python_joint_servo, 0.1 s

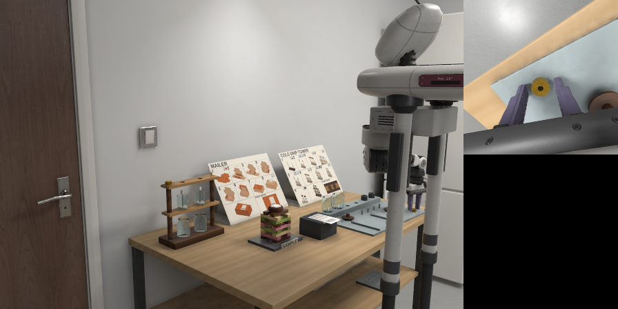R joints 56 87 111 47 78 73 -84, 372 -663 813, 0 0 -100, 32 95 0, 41. Torso joints 682. Base. Camera -399 1370 1419, 69 -70 -17, -71 -70 -1
arm.servo_j([0.982, 1.524, 1.929, 0.828, 1.360, 1.277, -1.459])
arm.gripper.move(0.041)
torso.move(0.682)
base.move(0.000, 0.000, 0.000)

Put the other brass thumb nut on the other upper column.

arm.servo_j([0.985, 1.514, 1.933, 0.821, 1.365, 1.268, -1.455])
